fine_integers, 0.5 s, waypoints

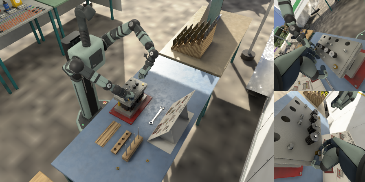R 522 -119 196, 0 0 -100, 52 86 0, 11, tips 14 23 90, 14 57 92, 5 36 58, -8 33 52. L 522 68 281, 0 0 -100, 21 98 0, 15, tips 14 -20 91, 14 -58 91, 5 -37 63, -8 -34 55. Base. Camera 1148 -945 1428, -38 56 -74, 84 55 -1
52187,-11852,19598,8437,30250,-53,1082,1444,2320,8993,1437,5690,9179,508,3633,5827,-823,3337,5241,52249,6829,28102,3318,31208,5,1455,1413,-2035,9070,1405,-5846,9146,523,-3654,6254,-830,-3396,5520,0,0,0

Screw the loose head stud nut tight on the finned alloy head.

52198,-11772,19584,-5590,30925,38,851,1441,2324,8992,1541,5110,9173,507,3636,6219,-825,3341,5522,52297,6957,28064,3318,31211,-26,1435,1359,-2020,8994,1411,-5846,9211,524,-3657,6268,-831,-3399,5460,-1,-4,-6
